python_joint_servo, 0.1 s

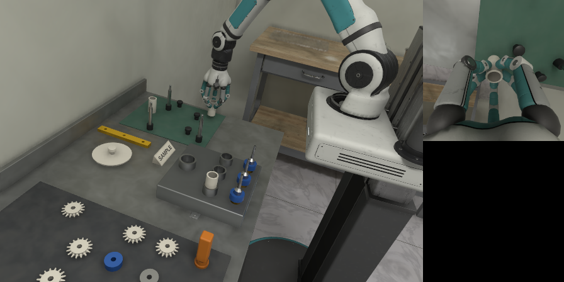R joints 29 40 108 0 32 13, 504 -244 75, 0 0 -100, 74 -68 0, 26, tips 0 -19 146, 19 -6 146, 13 17 146, -12 18 146, -18 -7 146. Torso joints 734. Base. Camera 274 879 638, 15 -82 -54, -95 -27 15
arm.servo_j([0.505, 0.693, 1.886, 0.006, 0.559, 0.233])
arm.gripper.move(0.026)
arm.move_thumb(0.000, -0.019, 0.146)
arm.move_index(0.019, -0.006, 0.146)
arm.move_middle(0.013, 0.017, 0.146)
arm.move_ring(-0.012, 0.018, 0.146)
arm.move_little(-0.018, -0.007, 0.146)
torso.move(0.734)
base.move(0.000, 0.000, 0.000)

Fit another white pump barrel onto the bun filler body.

arm.servo_j([0.462, 0.598, 1.958, -0.003, 0.590, 0.284])
arm.gripper.move(0.011)
arm.move_thumb(0.000, 0.006, 0.130)
arm.move_index(-0.014, 0.005, 0.121)
arm.move_middle(-0.007, -0.010, 0.122)
arm.move_ring(0.008, -0.011, 0.121)
arm.move_little(0.014, 0.005, 0.121)
